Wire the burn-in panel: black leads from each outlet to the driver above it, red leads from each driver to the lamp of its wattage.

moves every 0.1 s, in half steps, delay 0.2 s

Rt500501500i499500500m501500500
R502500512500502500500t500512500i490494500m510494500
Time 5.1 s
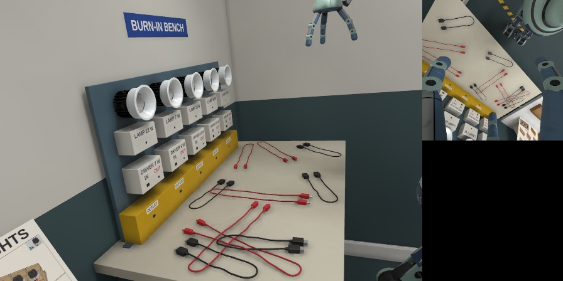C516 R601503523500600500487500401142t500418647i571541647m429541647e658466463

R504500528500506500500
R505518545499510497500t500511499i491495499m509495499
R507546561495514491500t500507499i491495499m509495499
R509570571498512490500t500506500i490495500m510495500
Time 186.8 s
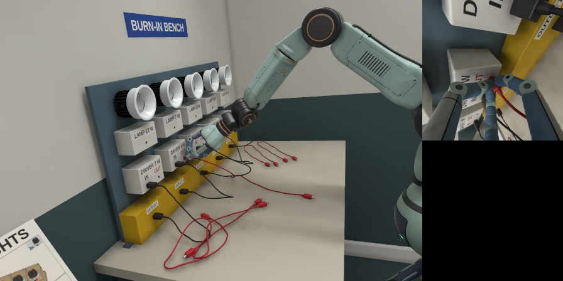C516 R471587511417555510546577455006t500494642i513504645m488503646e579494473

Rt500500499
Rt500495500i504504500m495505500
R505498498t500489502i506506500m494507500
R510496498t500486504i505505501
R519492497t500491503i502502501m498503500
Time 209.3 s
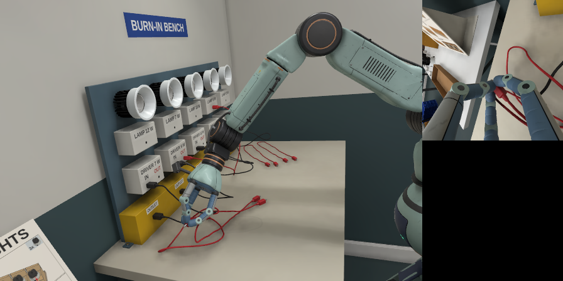C516 R473602425452569447547572551002t500498641i512503645m488502645e567500453

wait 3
R520504483500480500500
R541512465497460501500
R546522459497454503500
R545530460496456500500
R542536461496458500500
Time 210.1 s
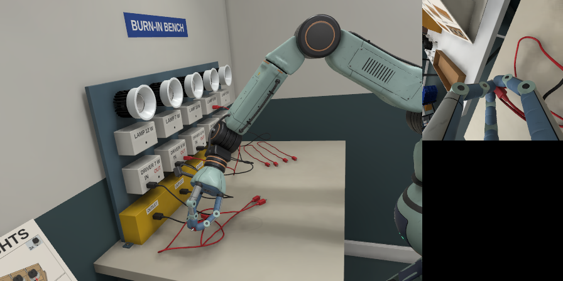C516 R479603420462568438536573558002t500498641i512503645m488502645e567501454

R539542464497462501500
R535544469497466501500
R531542472496470500500
R525538476497476501500
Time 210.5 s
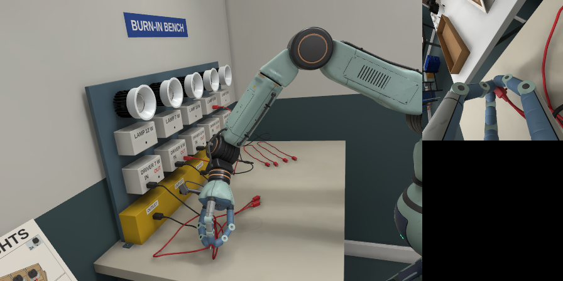C516 R488611411482567428517575565002t500498641i512503645m488502645e562507453

R519532482498482499500
R513522486498486499500
R508516492500492500500
R503514497
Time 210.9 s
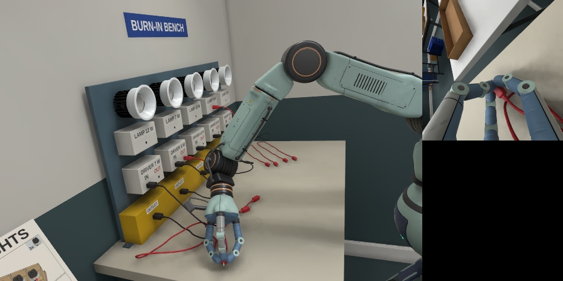C516 R494619406494565424506576565002t500498641i512503645m488502645e557514452

R503512499
R500510500
R500506500t500509494i477490485m523490485
Rt500503498i492496496m508496496
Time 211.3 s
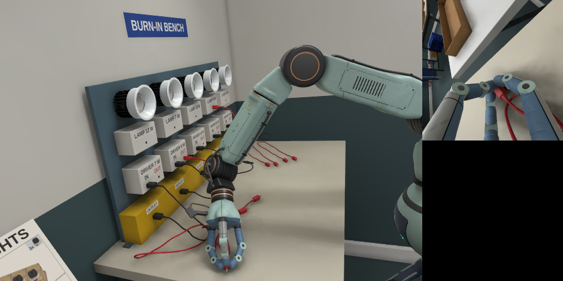C516 R495622406496565424504576565002t500498641i512503645m488502645e556517451

Rt500499500i501500500m499500500
Rt500497500i502502500m497502500
Rt500495500i504503499m496502499
Rt500486503i506507500m493507500
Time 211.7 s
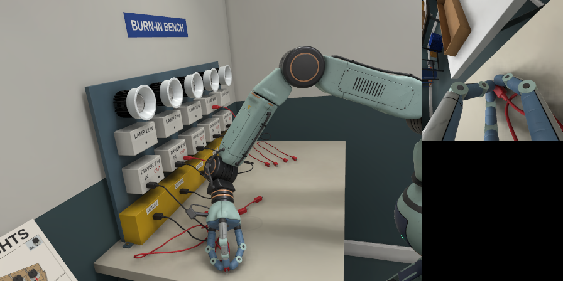C516 R494622406496565424504576565005t500496641i514503646m487503646e556517452

Rt500485504i506508500m493508500
Rt500488504i504506501m496506501
Ri501503501m499503501
R500498500
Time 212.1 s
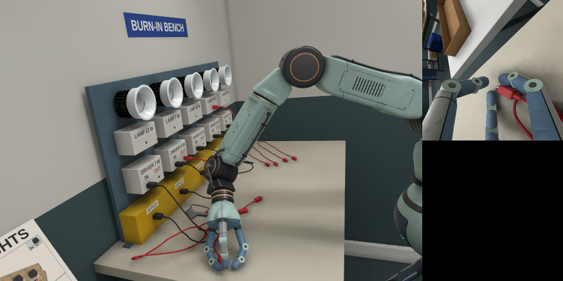C516 R495622406496565424504576565024t500482644i519509645m481509645e556517451

R500494500t500498501m500502501
R500484500i500502501m500502501
R499472502
R501472518502498501500i500499500m501500500
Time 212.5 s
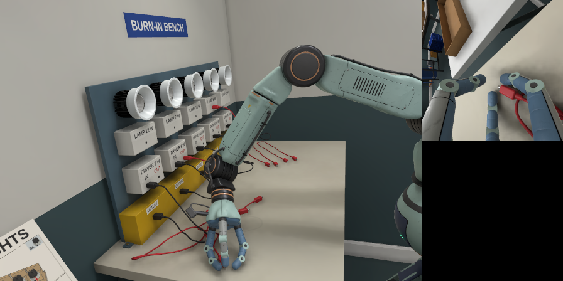C516 R495622406496565424504576565028t500479646i520511646m480511646e556517451

R502478536504498500500i500499500m500499500
R502480542504500500500
R504480543504500500500
R504480541506500500500
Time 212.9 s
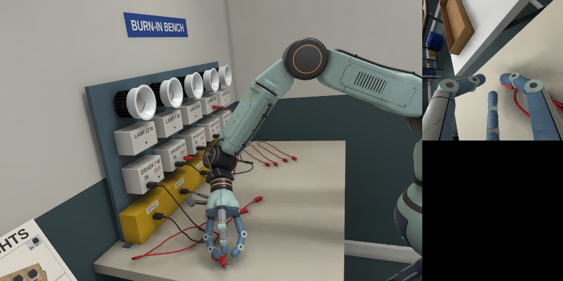C516 R495616411496567426503575567029t500478646i520511647m480511647e558513453

R503482538506500500500
R502490525
R501496509
hold
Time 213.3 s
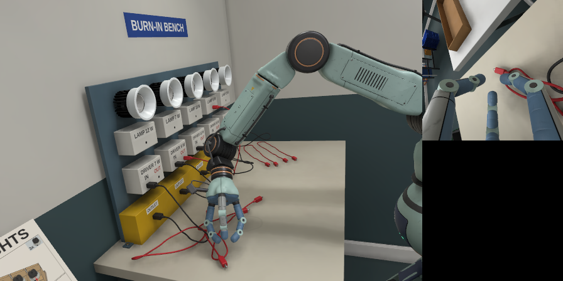C516 R496612419496569428503572569029t500478646i520511647m480511647e561509456

hold
R494504489501484498500
R487506479501468498500
R485508474500462500500
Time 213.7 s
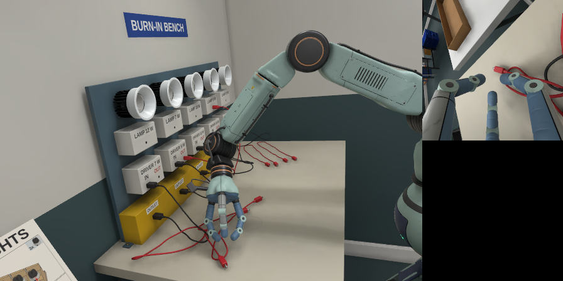C516 R496611420497570428502572570029t500478646i520511647m480511647e561509457

R487508475500462500500
R487508475500462500500
R488510477500466500500
R493520486500478500500
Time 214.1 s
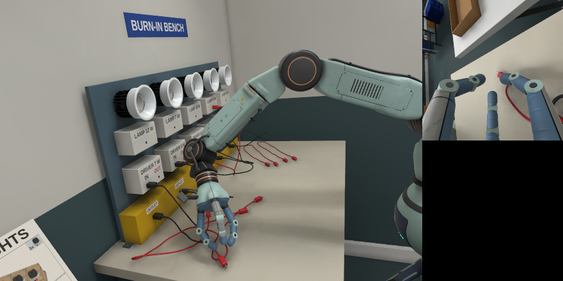C516 R493613414518570431483572568029t500478646i520511647m480511647e555519453

R497530497
R500530500
R500526500
R498520499
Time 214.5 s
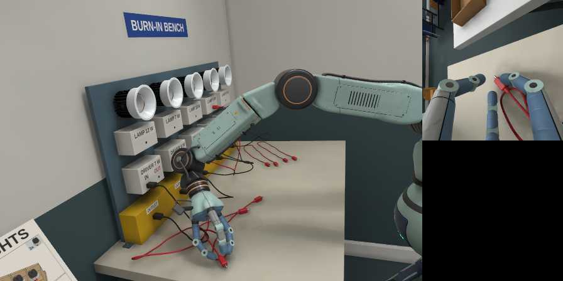C516 R492618412527570434474572565029t500478646i520511647m480511647e550530450

R500514500t500505500i495497500m505498500
R500510500
R500506500t500505500i495497500m505498500
R500506500t500505500i495498500m505498500
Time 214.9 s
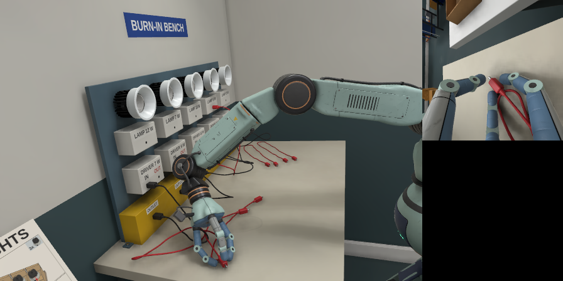C516 R492622412527570434474572565025t500480647i518510647m482510647e550533450

R500508500t500505500i495498500m505498500
R500510500t500505500i495498500
R500510500t500505500i499502500m500502500
R501510498t500507497i489497495m510497496
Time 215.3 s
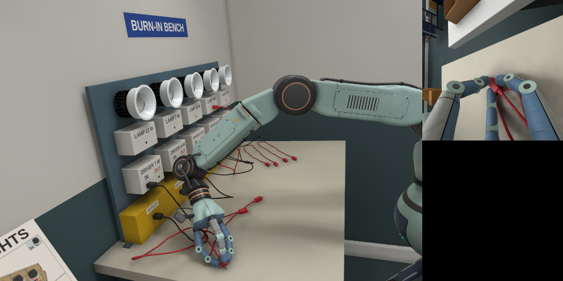C516 R492623412527570434474572565013t500486647i513505647m486505647e549534451

R501512498t500516491i478491487m522491487
R503512499t500523485i470486478m530487479
R503510499500500500500i471487479
Ri470487478m529488479
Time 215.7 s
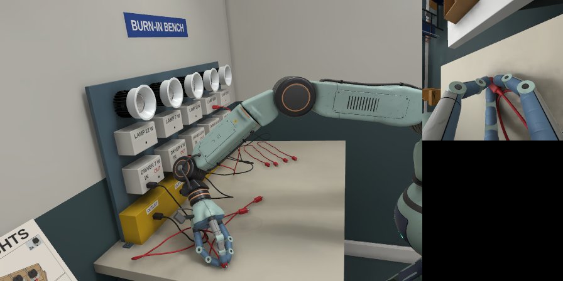C516 R492623412527570433474572565009t500488646i512503646m488503646e549535451

Rm530487479
R501504498m530487478
R501494498
R501476498
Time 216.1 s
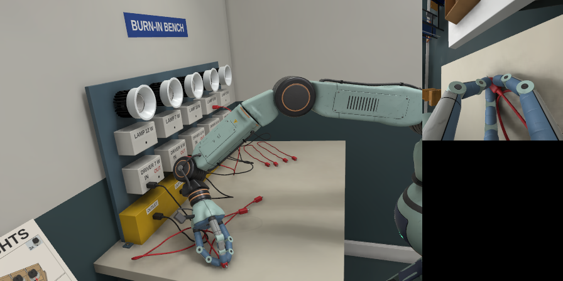C516 R492623412527569433474572564007t500489645i512502646m488502645e549535451

R500456500
R500442500
R500442500m529487479
R500464500t500517490
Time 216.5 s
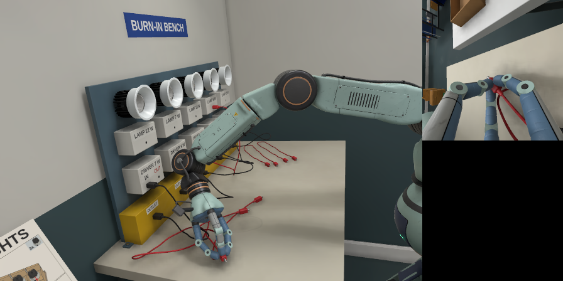C516 R492616412527570433474572565005t500493644i512503646m488503646e550531451

hold
R500500500t500516490i471487479
Rt500515491m528487480
R501496503500502500500t500514491i473488481m526488481
R496482514497508501500t500513492m526488482
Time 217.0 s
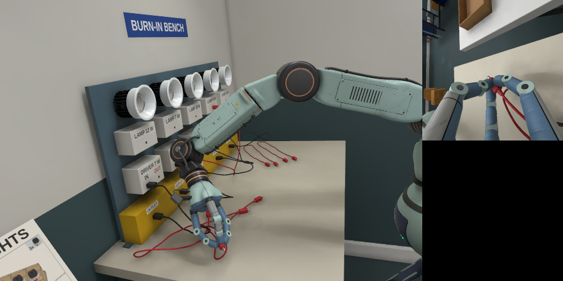C516 R492610412527570433474572565005t500494644i512503646m488504646e552526450

R493468527496516500500i474488482
R490462539490532498500
R488464545484546496500
R487470551480556491500m525489483
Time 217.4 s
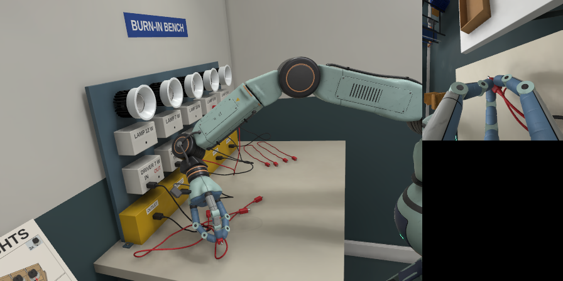C516 R491606415522569431478573565005t500493644i512503646m488504646e554522453

R487474551479562489500
R486478548479566487500t500512493i475489483
R488480545480566485500
R488482545480566485500
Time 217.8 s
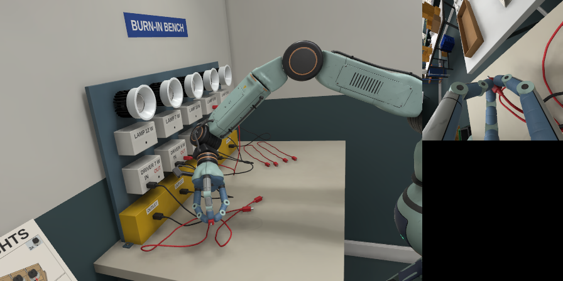C516 R488600424499559419504581559005t500494644i512503646m488504646e560513462

R485482546480566485500
R486482544481566483500
R484484543482566481500
R481484544483564484500m524489484
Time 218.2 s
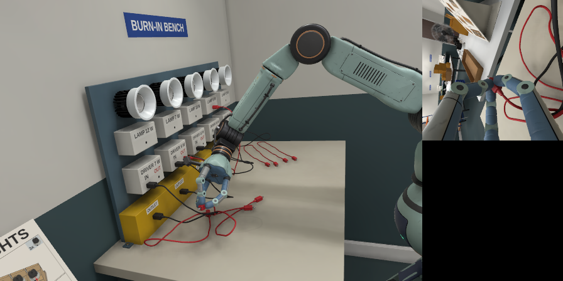C516 R483595435459548422541586531005t500493644i512504646m488504646e568503466

R480482546483564484500
R478482547481566483500
R475484548481566483500i476489484
R471486548478564484500
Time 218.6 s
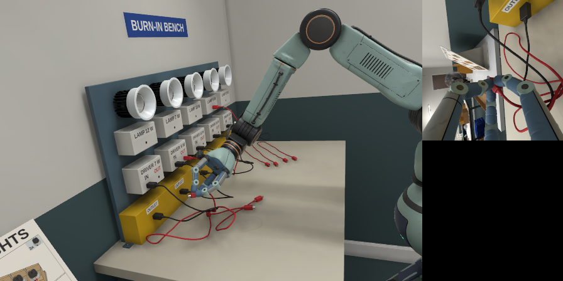C516 R479591445431546443559581494005t500493644i512504646m488504646e574495465

R468486550478564486500
R464488548479556489500
R462490545479548493500
R459494539482538497500
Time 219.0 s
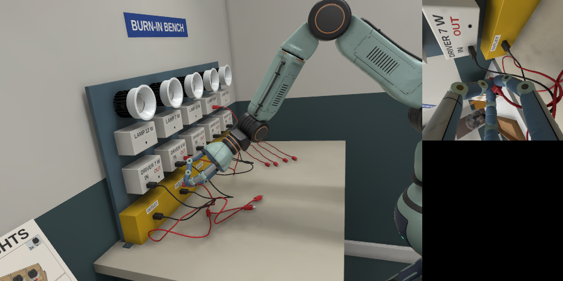C516 R472588458416548474555569453005t500493644i512504646m488504646e578490461

R461498531487526499500
R466500523496514500500
R477502514
R487500505501502503500
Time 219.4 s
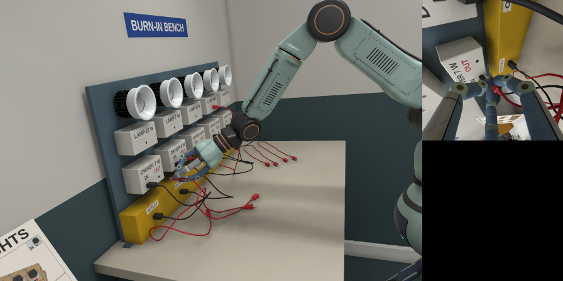C516 R464587467413549492540559430005t500493644i512504646m488504646e576492460

hold
R500500500
hold
hold
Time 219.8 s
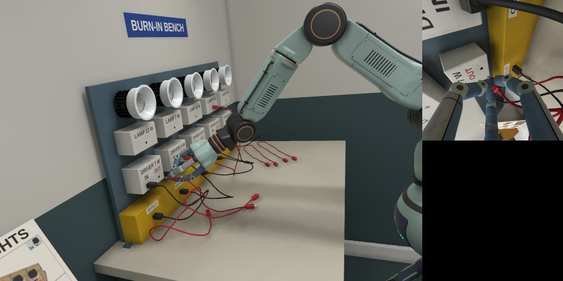C516 R461587469413548494538560429005t500493644i512504646m488504646e574494460

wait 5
R492498503
R487498505501502498500
R484500506
R484500506
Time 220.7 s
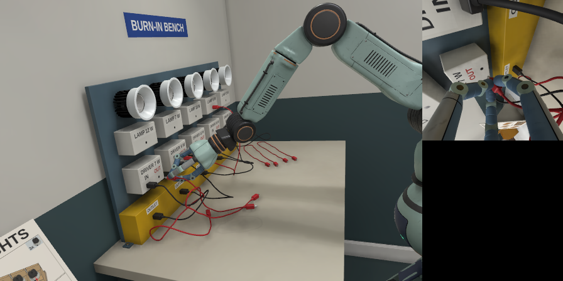C516 R460587469412548494538560429005t500493644i512504646m488504646e574494460

R484500506
R487500505
R489498506
R490500504
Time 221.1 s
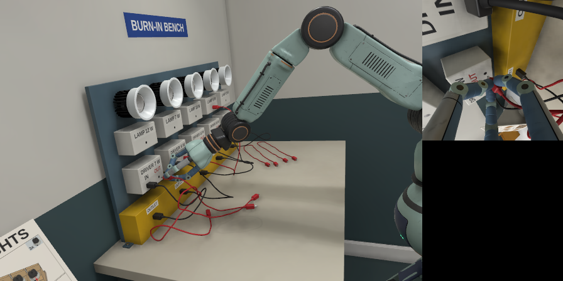C516 R457587471413549495538560429005t500493644i512504646m488504646e572496461

R490500504
R488500503t500510494m524490484
R486502503
R483502504
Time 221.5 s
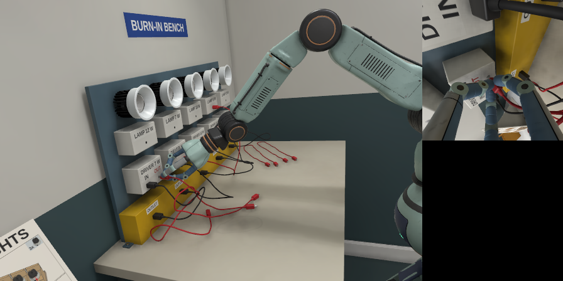C516 R455587472413549495537560429004t500495643i512503646m488503646e571497461

R481504505
R479504504
R480504502i474489483m525489483
Rt500510494i475489483m524489484
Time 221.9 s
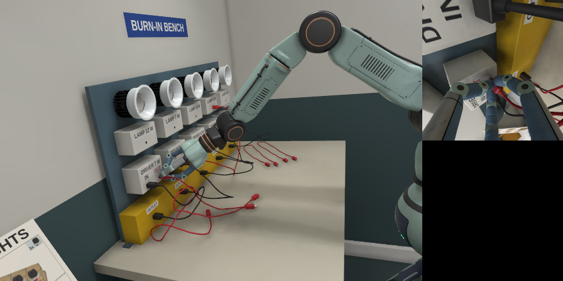C516 R454587473413549495538560429004t500495643i512504646m488504646e570498461

hold
Ri474488482m525488483
R487504499
R496504498
R504502495t500508496i479491488m520490488
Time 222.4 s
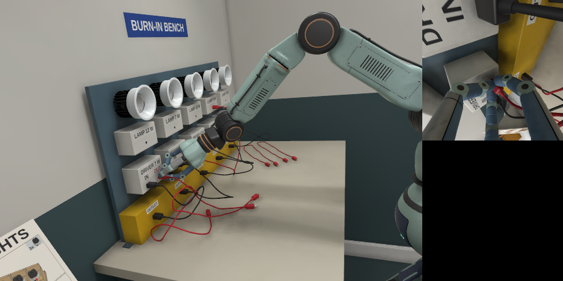C516 R453587473413549495538560429004t500496642i512504646m488504646e570499461

Rt500503498i493497496m507497496
R502502496t500500499i501501500m499501500
Rt500498499i502502500m498503500
Rt500498499i502503500m498503500
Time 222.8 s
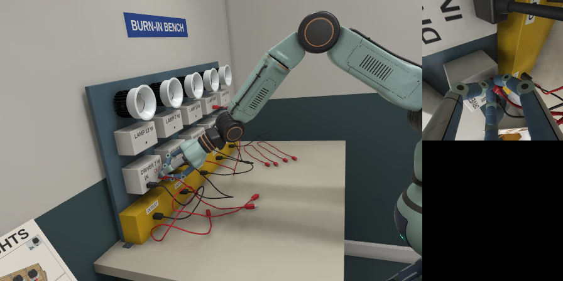C516 R453587473413549495537560429005t500494643i513503647m487504646e570498461

hold
hold
hold
Rt500494501i505503500m496503500
R504498500t500489503i504504500
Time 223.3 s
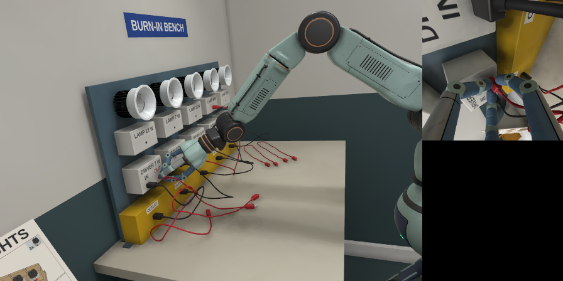C516 R453587472413549495538560429012t500491643i515506647m485507646e570498461

R512494498t500487504i503504500m496504500
R520490498t500492503i501503500
R529490497
R540488497
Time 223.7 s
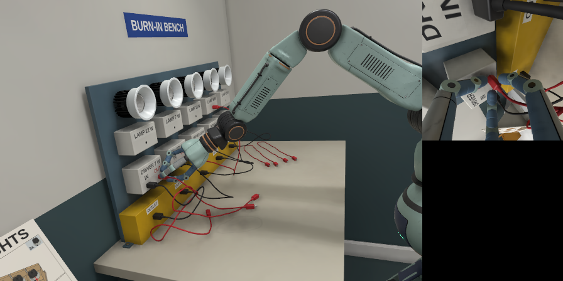C516 R455586472413549495537560429025t500480646i519509647m482510646e571497461

R550482495499502497500t500499500i501501500
R562482492497508488500
R571488491490516476500
R572498498485530463500
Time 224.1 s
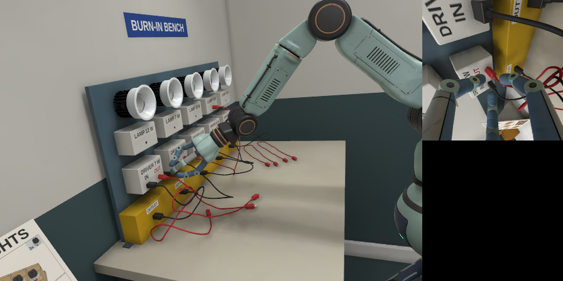C516 R463584471413549495537559429028t500478647i519510647m481511646e577491460

R570510504483544454500
R565518510486552451500
R557520513489556454500
R553524514495560456500
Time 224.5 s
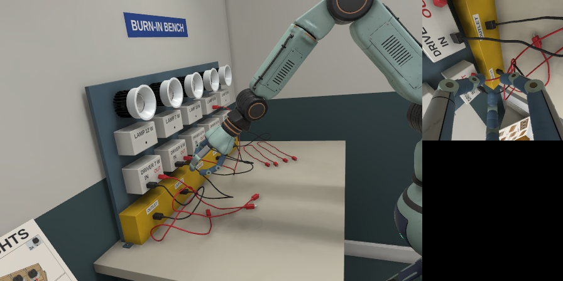C516 R481584471431572509530540414029t500478646i520511647m481511646e587482455

R548524516500560459500
R546526515504562460500
R543526516507564462500
R541530515513564464500
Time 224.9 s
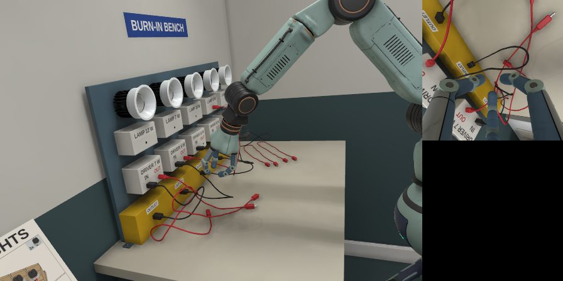C516 R493589475465589529501532405029t500478646i520511647m481511646e586482452

R539534515517564466500
R537536516522564468500
R534540517527562468500
R532542516527554472500
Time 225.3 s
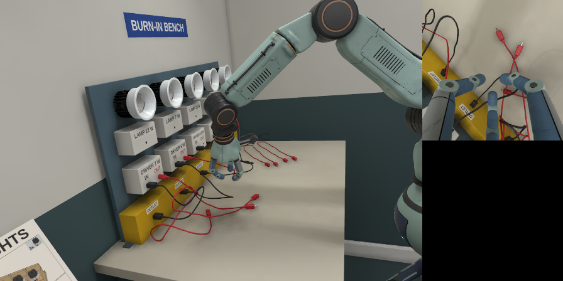C516 R504596479506589545467544417029t500478646i520511647m481511646e575491450

R529542514525546476500
R523544512520534478500
R518544510516524483500
R511536505509514489500
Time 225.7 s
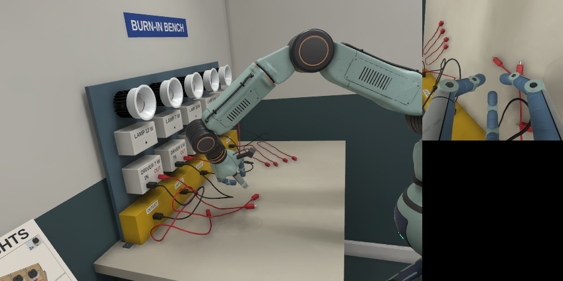C516 R512604483541576551450566443029t500478646i520511647m481511646e560508449

R506526502
R502514501
R500504500500500500500
hold
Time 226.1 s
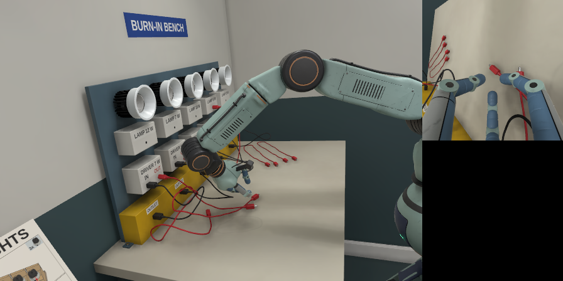C516 R514611484551569551451572451029t500478646i520511647m481511646e554519450

hold
R515504515
R532508531
R538508538
